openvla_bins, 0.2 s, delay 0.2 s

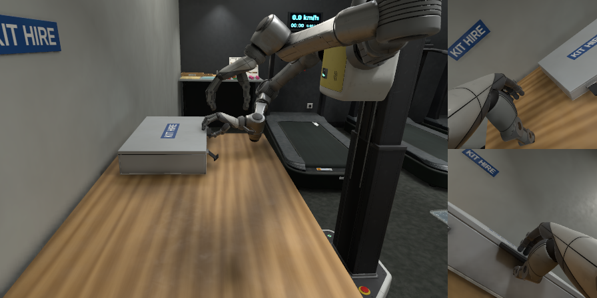R -74 -80 1351, -80 58 16, -60 -74 -30, 33, tips 15 27 135, 25 76 136, 7 76 136, -11 75 131. L 18 -133 880, -2 94 34, 100 0 6, 81, tips 11 -3 134, 25 -100 135, 6 -100 135, -11 -100 132. Base. Camera 479, 2 -94 -34

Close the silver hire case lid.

135 127 130 128 129 126 75 128 128 128 128 128 128 128 128 128 128 128 128 128 131 137 127 126 133 129 129 122 128 128 133 128 128 133 128 128 134 128 128 128 128
